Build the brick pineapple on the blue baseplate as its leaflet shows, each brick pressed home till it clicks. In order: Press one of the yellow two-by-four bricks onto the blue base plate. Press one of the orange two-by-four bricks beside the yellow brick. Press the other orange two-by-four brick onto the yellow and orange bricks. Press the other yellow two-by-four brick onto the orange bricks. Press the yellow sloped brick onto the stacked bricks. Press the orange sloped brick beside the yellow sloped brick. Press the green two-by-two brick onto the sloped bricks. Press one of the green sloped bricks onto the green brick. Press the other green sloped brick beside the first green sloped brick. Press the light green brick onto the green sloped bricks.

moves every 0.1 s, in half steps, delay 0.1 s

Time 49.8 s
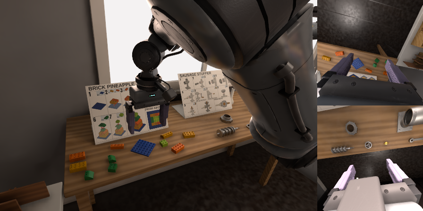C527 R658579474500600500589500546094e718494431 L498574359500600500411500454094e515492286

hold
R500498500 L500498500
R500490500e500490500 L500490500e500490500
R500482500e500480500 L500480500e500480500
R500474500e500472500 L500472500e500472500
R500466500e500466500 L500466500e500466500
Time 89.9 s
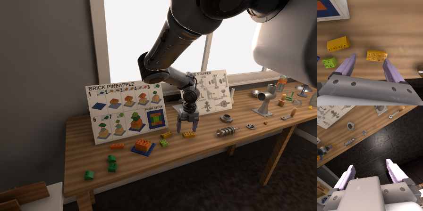C527 R668514449500600500600500509094e708429388 L548637445500600500598500520079e500537395

L523502513502494499500
L509500505
L504500502500498500500
hold
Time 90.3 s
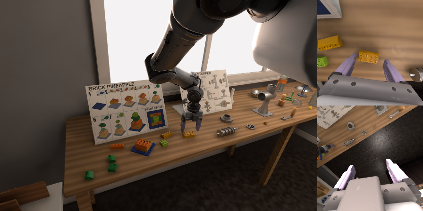C527 R668514449500600500600500509094e708429387 L553638447500600500597500524079e506538398

hold
hold
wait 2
L495506497
L491514492
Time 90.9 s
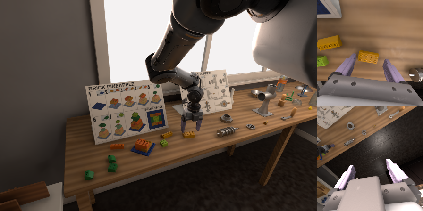C527 R668514449500600500600500509094e708429387 L553638447500600500597500524079e507538398

L492528493
L498536497
L502528499
L500514500
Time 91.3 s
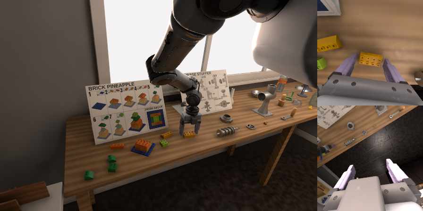C527 R668514449500600500600500509094e708429387 L551643446500600500597500524079e508539397

hold
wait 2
L500500500500500500460
L500500500500500500460
L502500499500500500460
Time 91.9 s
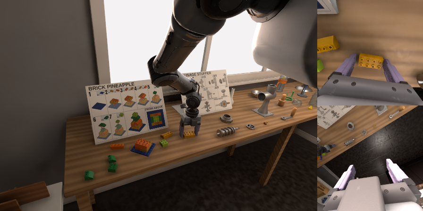C527 R668514449500600500600500509094e708429387 L551645446500600500597500524079e508540397

hold
L500500500500500500460
L500500500500500500460
L500500500500500500490
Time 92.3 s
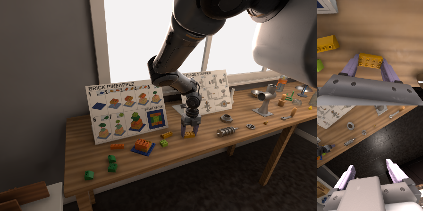C527 R668514449500600500600500509094e708429387 L552645446500600500597500524062e509540397

L500500500500500500490
L498490501500502500490
L497470500
L478460492500506500500
L443466477500516500500
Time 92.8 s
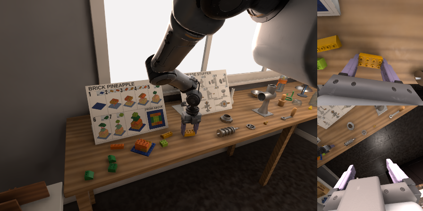C527 R668514449500600500600500509094e708429387 L551640446500600500597500523062e507539397

L417474467500522500500
L409482463500524500500
L409486463497526500500
L409488463497528500500
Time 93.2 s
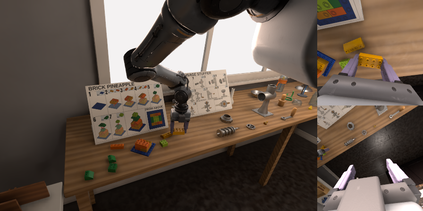C527 R668514449500600500600500509094e708429387 L533635439500600501600500506062e489535391

L408488466500526500500
L409488463500526500500
L408488461500526500500
L409488463500526500500
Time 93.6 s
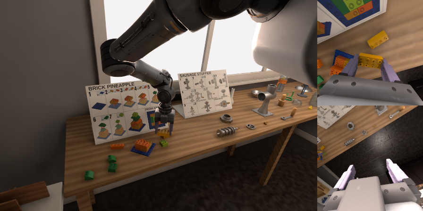C527 R668514449500600500600500509094e708429387 L512632431500600500599500485062e473528382

L417488467500524500500
L432492472500520500500
L451496480500514500500
L467498488500508500500
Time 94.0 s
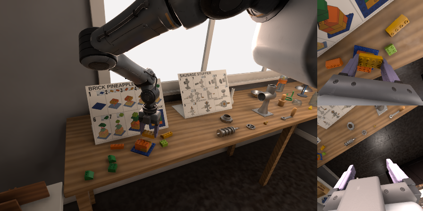C527 R668514449500600500600500509094e708429387 L495630424500600500595500469062e463521372

L482500494500504500500
L493502498500502500500
hold
hold
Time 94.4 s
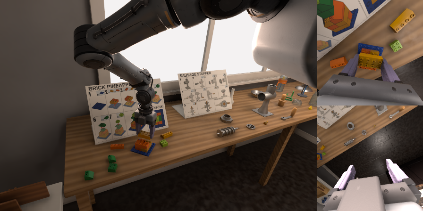C527 R668514449500600500600500509094e708429387 L492630422500600500594500466062e460519370

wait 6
L499508498
L499518498
L499524498
L500522497
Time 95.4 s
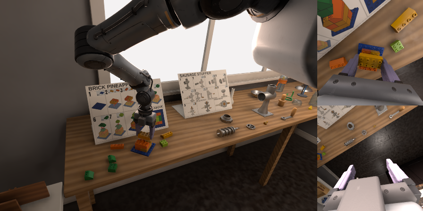C527 R668514449500600500600500509094e708429387 L492632422500600500594500466062e461520370

L500518497
L500514497
L499510498
L499510498
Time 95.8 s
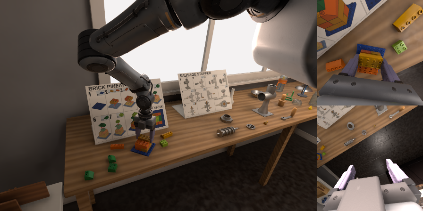C527 R668514449500600500600500509094e708429387 L492636422500600500594500466062e462522370

L500512500
L502514499
L503520495
L504526492
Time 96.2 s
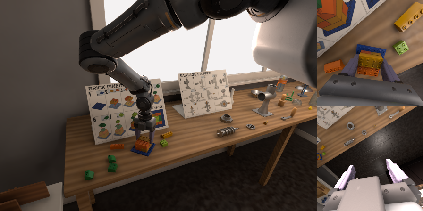C527 R668514449500600500600500509094e708429388 L492638422500600500594500466062e463523370

L505522491
L504520492
L502510496
L502502499
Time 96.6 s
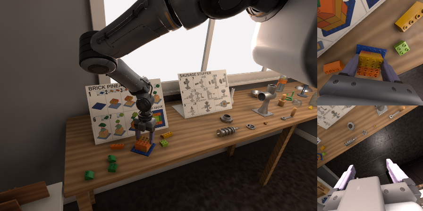C527 R668514450500600500600500509094e708429388 L492639422500600500594500466062e463523370

L500500500
hold
hold
hold
L500500500500500500517
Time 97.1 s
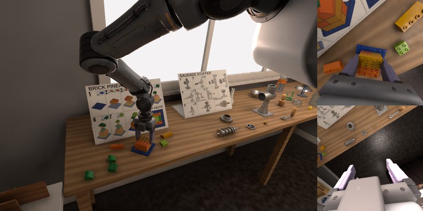C527 R668514449500600500600500509094e708429387 L492639422500600500594500466062e463523370

hold
hold
hold
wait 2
L500490500
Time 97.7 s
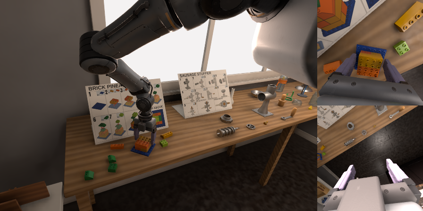C527 R668514449500600500600500509094e708429387 L492639422500600500594500466079e463523370

L500472500
L516464513500486500500
L542472536500460500500e517504530
L565486553500442500500
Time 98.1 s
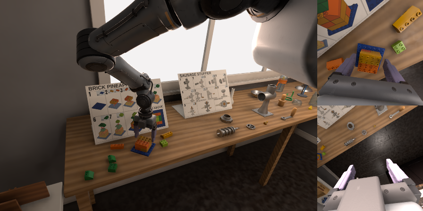C527 R668514449500600500600500509094e708429387 L493634423500600500595500470079e462521370

L571500556500434500500
L571510556499432498500
L569518557500434500500
L562522553500440500500
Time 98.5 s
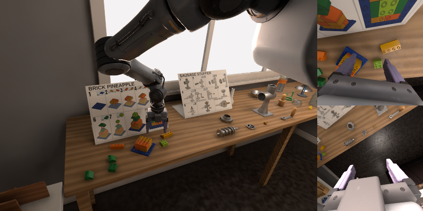C527 R668514449500600500600500509094e708429387 L508633435500600500598499518079e472527381

L552520540500450500500
L537514530500464500500
L525508521500476500500
L514504512500486500500
